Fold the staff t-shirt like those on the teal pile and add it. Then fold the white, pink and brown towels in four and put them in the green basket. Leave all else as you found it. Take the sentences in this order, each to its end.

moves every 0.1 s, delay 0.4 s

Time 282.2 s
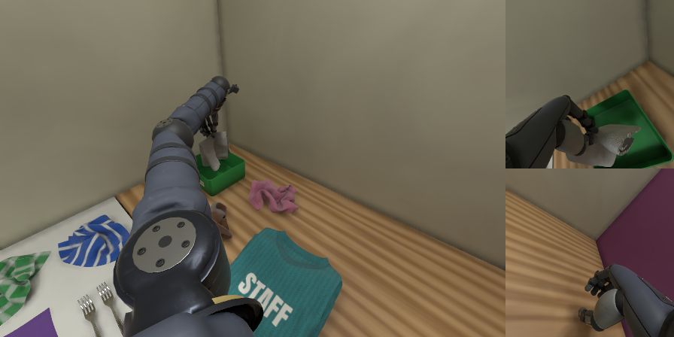C536 R617620200516598506590483540030t515524624i521569625m504570625r488570622l473572609e569559109 L458596451509599494580489442000t505464623i521454624m507446627r487450623l472451609e453557361 E563535

R500521500e500520500 L499520500e500520500
R500523500e500521500 L500523500e500521500
R500520500e500520500 L500520500e500520500
R500513500e499515499 L500513499e500515500
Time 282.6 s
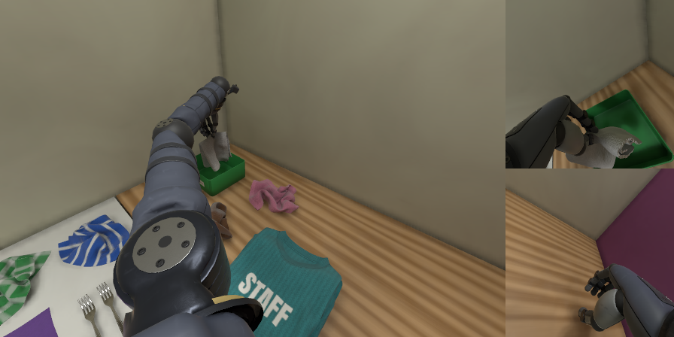C536 R617620200516598506590483540030t515524624i521569625m504570625r488570622l473572609e570560109 L458596451509599494580489442000t505464623i521454624m507446627r487450623l472451609e453558361 E563535

hold
hold
hold
hold
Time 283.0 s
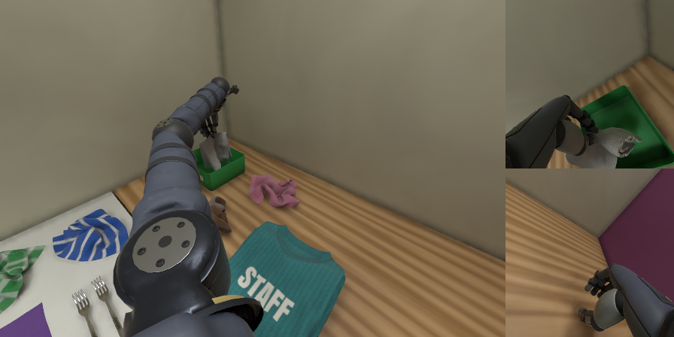C536 R617620200516598506590483540030t515524624i521569625m504570625r488570622l473572609e569560109 L458596451509599494580489442000t505464623i521454624m507446627r487450623l472451609e453558361 E563535

hold
hold
hold
hold
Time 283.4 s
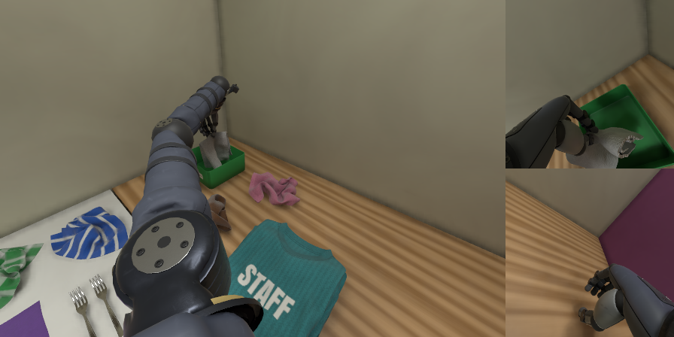C536 R617620200516598507590483540030t515524624i521569625m504570625r488570622l473572609e570559109 L458596451509599494580489441000t505464623i521454624m507446627r487450623l472451609e453557361 E563535

hold
hold
hold
hold
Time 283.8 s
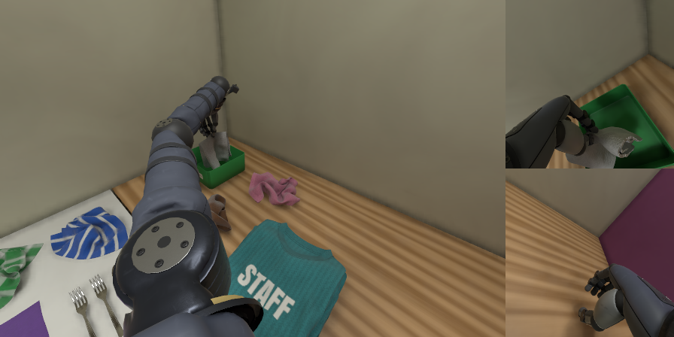C536 R617620200516598507590483540030t515524624i521569625m504570625r488570622l473572609e569559109 L458596451509599494580489442000t505464623i521454624m507446627r487450623l472451609e453557361 E563535

hold
hold
hold
hold
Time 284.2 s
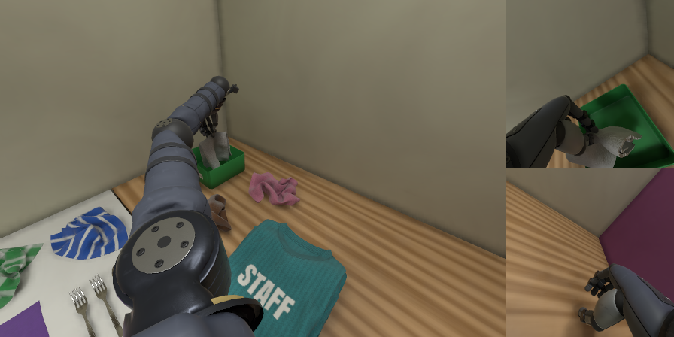C536 R617620200516598507590483540030t515524624i521569625m504570625r488570622l473572609e569559109 L458596451509599494580489442000t505464623i521454624m507446627r487450623l472451609e453557361 E563535

hold
hold
hold
hold
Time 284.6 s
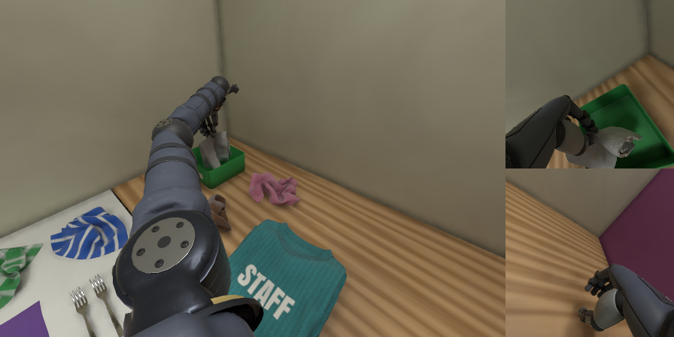C536 R617620200516598507590483540030t515524624i521569625m504570625r488570622l473572609e569559109 L458596451509599494580489442000t505464623i521454624m507446627r487450623l472451609e453557361 E563535

hold
hold
L503502497
L506504494499500499500
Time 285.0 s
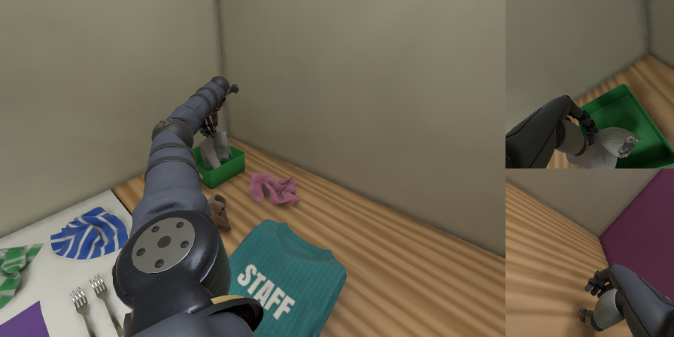C536 R617620200516598507590483540030t515524624i521569625m504570625r488570622l473572609e569559109 L458596451509599494580489442000t505464623i521454624m507446627r487450623l472451609e453557361 E563535

L508506493
L509507493499499499500
L509509493499499498500
L508510493498500498500
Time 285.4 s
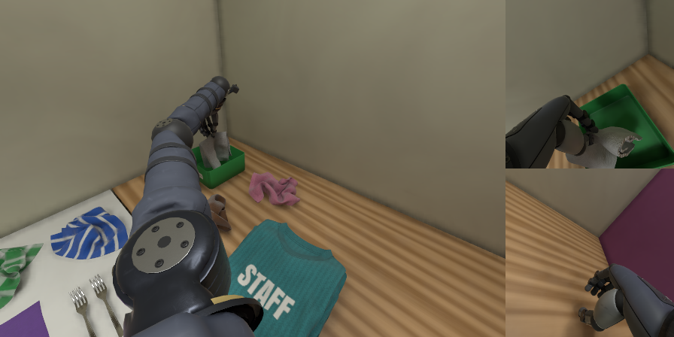C536 R617620200516598506590483540030t515524624i521569625m504570625r488570622l473572609e569559109 L458596450509599494580489442000t505464623i521454624m507446627r487450623l472451609e453557361 E563535

L507511493498500498500
L506514494498500498500
L505517495
L504519496499501499500
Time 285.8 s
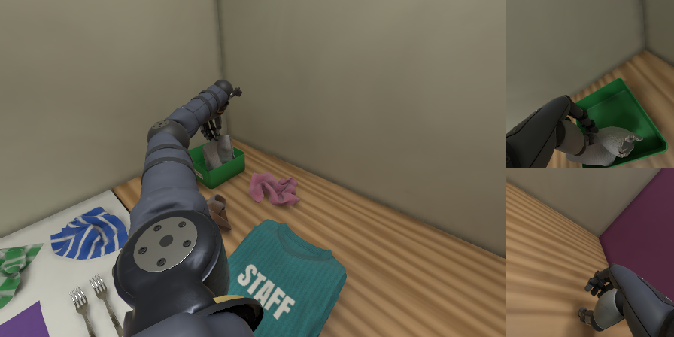C536 R617620200516598506590483540030t515524624i521569625m504570625r488570622l473572609e569559109 L462600447511599492580486442000t505464623i521454624m507446627r487450623l472451609e450558360 E563535

L503519498500502500500
L500519500502502502500
L497517502503501504500
L495515504504501505500
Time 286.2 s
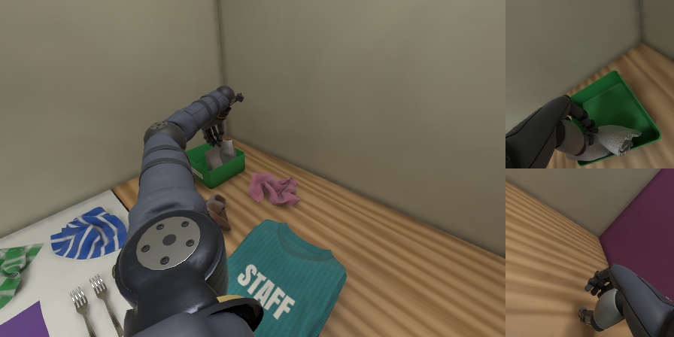C536 R617620200516598507590483540030t515524624i521569625m504570625r488570622l473572609e570559109 L465606444513599490580483442000t505464623i521454624m507446627r487450623l472451609e448559359 E563535

L493514507504502505500
L490513509504502505500
L488513510504501505500
L488513510505501505500
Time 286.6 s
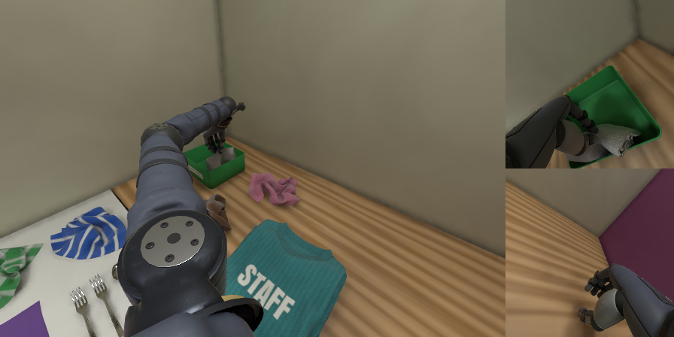C536 R617620200516598507590483540030t515524624i521569625m504570625r488570622l473572609e570559109 L464614445509599492579488440000t505464623i521454624m507446627r487450623l472451609e447559359 E563535

L489513510505502506500
L490513509505502506500
L491514508504501505500
L491514507504501505500t515459479
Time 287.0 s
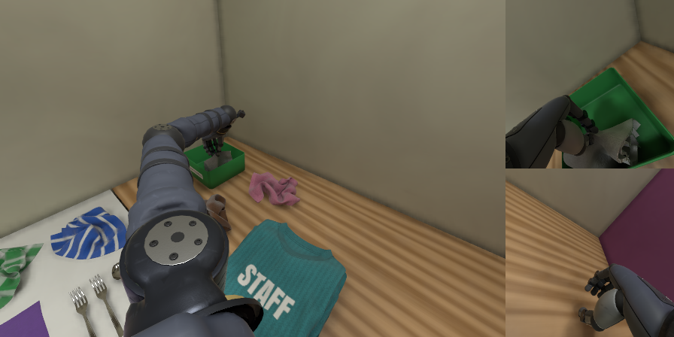C536 R617620200516598507590483540030t515524624i521569625m504570625r488570622l473572609e570559109 L460619449502600498578497437000t505464623i521454624m507446627r487450623l472451609e448560359 E563535

L491513508505501504500
L491513507505501504500
L492512507504501504500
L492512507504501505500
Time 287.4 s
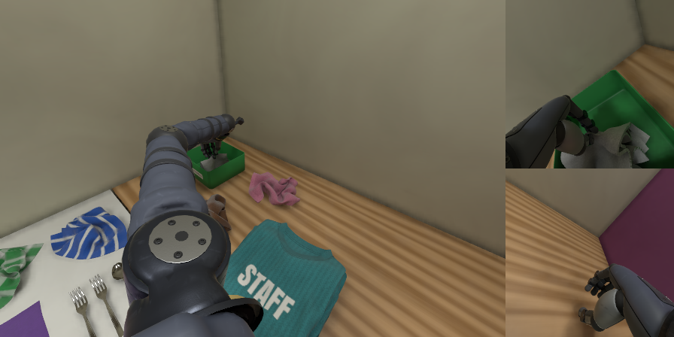C536 R617620200516598507590483540030t515524624i521569625m504570625r488570622l473572609e570559109 L455625453494600504576507435000t505464623i521454624m507446628r487450623l472451609e450561360 E563535

L493511507504501504500
L493511506503501504500
L493510505503501504500
L493509505503501503500
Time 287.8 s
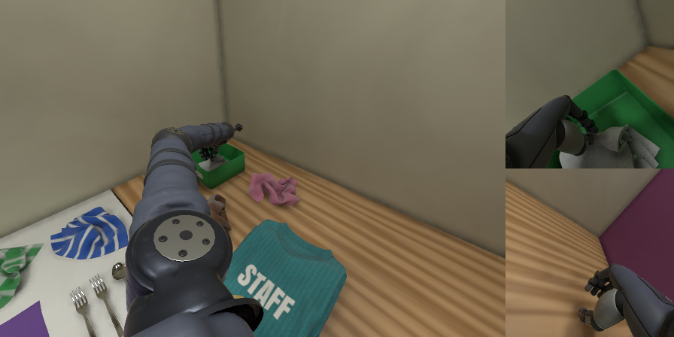C536 R617620200516598507590483540030t515524624i521569625m504570625r488570622l473572609e570559109 L451630457488599511574516435000t505464623i521454624m507446628r487450623l472451609e453563361 E563535

L494508505503500503500
L495508504503500503500
L496507504502501503500
L496506504502501502500
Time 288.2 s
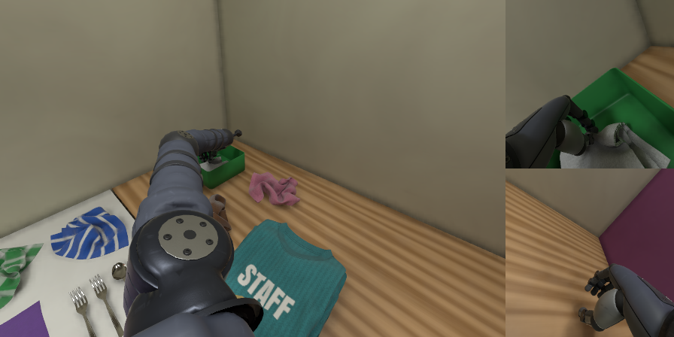C536 R617620200516598507590483540030t515524624i521569625m504570625r488570622l473572609e570559109 L448635459483597516572523434000t505464623i521454624m507446628r487450623l472451609e456566362 E563535

L498504502
hold
hold
hold
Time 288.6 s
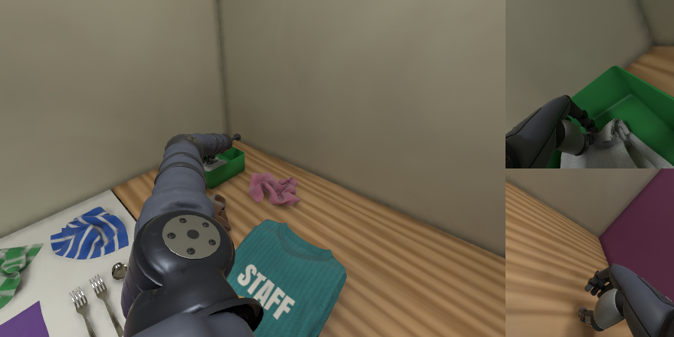C536 R617620200516598507590483540030t515524624i521569625m504570625r488570622l473572609e569559109 L446638461479596519570528434000t505464623i521454624m507445628r487450623l472451609e459568362 E563535

L498500502501500501500
L496500504503500503500
L494500505504501504500
L493500505504501504500
L492499506505501505500
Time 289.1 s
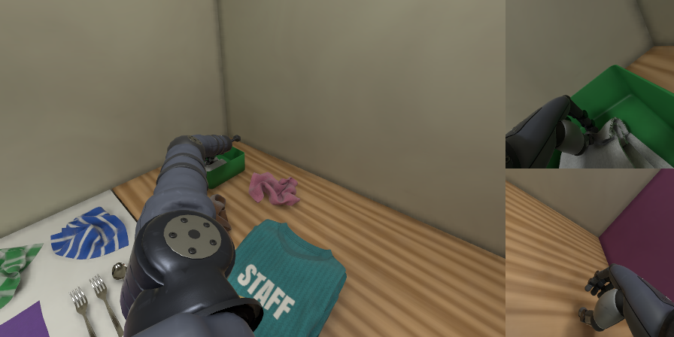C536 R617620200516598507590483540030t515524624i521569625m504570625r488570622l473572609e570559109 L445638462479596520570529435000t505464623i521454624m507445628r487450623l472451609e459569362 E563535

L493500506505501505500
L494500505504501504500t515459479
L495500504503501503500
L497500502502501502500
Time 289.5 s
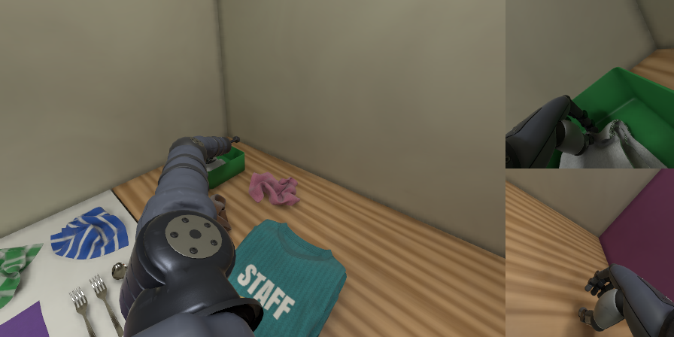C536 R617620200516598507590483540030t515524624i521569625m504570625r488570622l473572609e570559109 L442638464474593525567536436000t505464623i521454624m508445628r487450623l472451609e460570362 E563535

hold
hold
hold
hold
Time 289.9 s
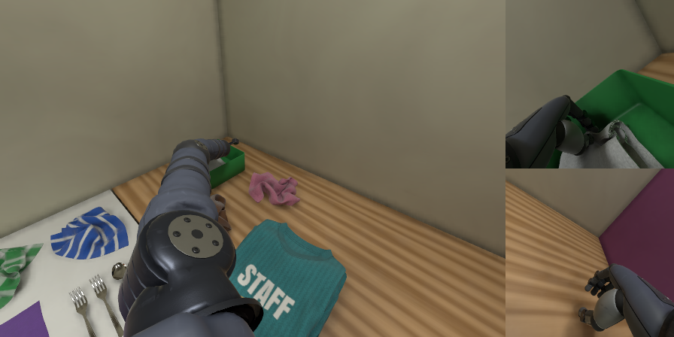C536 R617620200516598507590483540030t515524624i521569625m504570625r488570622l473572609e569559109 L440637466469590530564543437000t505463623i521454624m508445628r487449623l472451609e461572362 E563535

hold
Lt514462482i498515492m497515491r501507496l500499500
L501500500t512477491i499504497m497507494r500499498l499494501
L502500499t511497499i500487502m498495498r501491499l499488501
Lt511506501i500486501m502491499r500485501l500486500
Lt512508501i500485500m501493498r501489499
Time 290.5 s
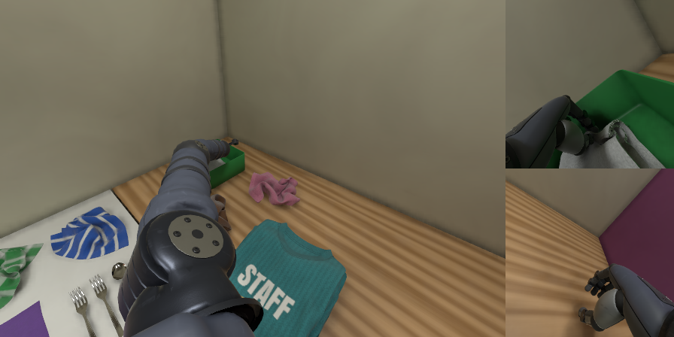C536 R617620200516598507590483540030t515524624i521569625m504570625r488570622l473572609e570559109 L440637466469590531564544436000t504463623i521454624m506445628r487450623l472451609e461572362 E563535

Lt508509501i500490499m501495498r501494499l501494499
Lt502504501i500496500m500499499r501500499
Lt499500500i500500501
hold
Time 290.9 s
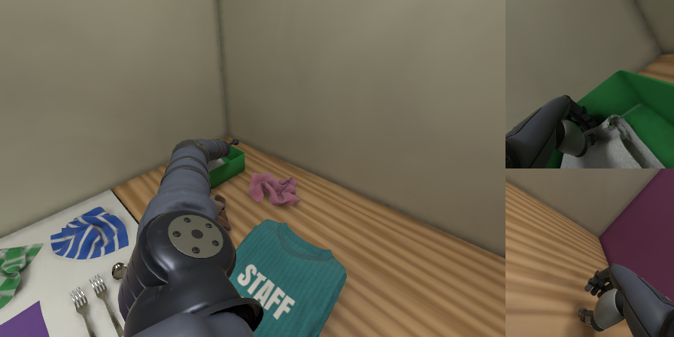C536 R617620200516598507590483540030t515524624i521569625m504570625r488570622l473572609e570559109 L440637466469590531564544437013t514467624i521440625m504437626r487436623l472437610e461571362 E563535

Lt498499500i500502500
hold
hold
L500495499
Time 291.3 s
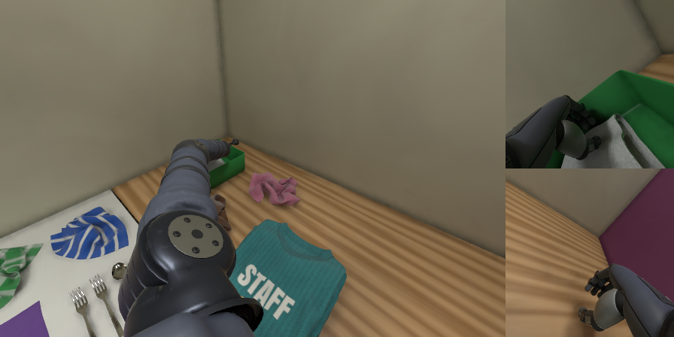C536 R617620200516598507590483540030t515524624i521569625m504570625r488570622l473572609e570559109 L440637466469590531564544437019t516470624i521436626m504436625r488436622l472434609e461571362 E563535

L500488499
L499483500
L500482500499500499500
L500481499499500498500
L501480499498501498500
L501479498497502498500
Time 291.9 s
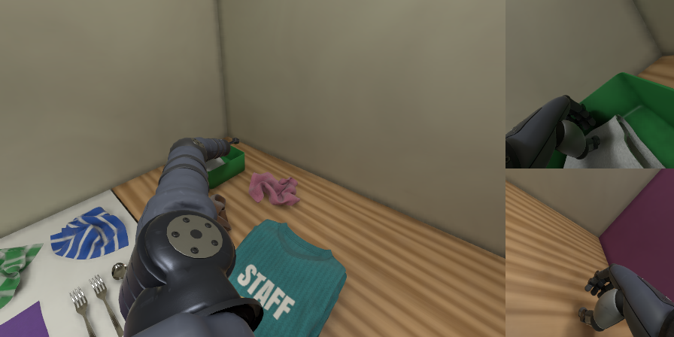C536 R617620200516598506590483540030t515524624i521569625m504570625r488570622l473572609e570559109 L440634466469590531564544437018t515470624i521437625m504436625r488436622l472434609e458568362 E563535

L503478497497503497500
L505478495497503496500
L507479494496503496500
L507481494496504496500
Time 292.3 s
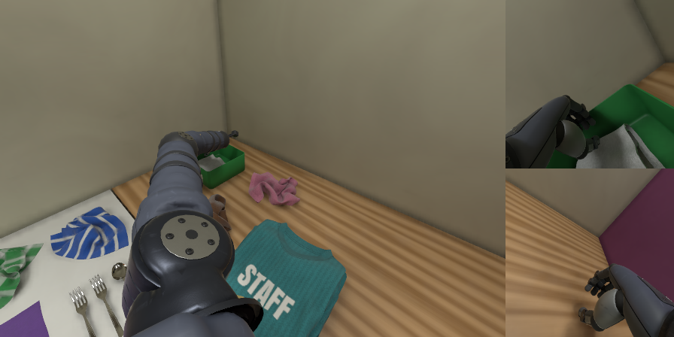C536 R617620200516598506590483540030t515524624i521569625m504570625r488570622l473572609e570559109 L441625465471591529564541435018t515470624i521437625m504436625r488436622l472434609e452564360 E563535

L508483494496504496500
L508484493495505496500
L510485492495505497500
L510486492496505497500e489500495
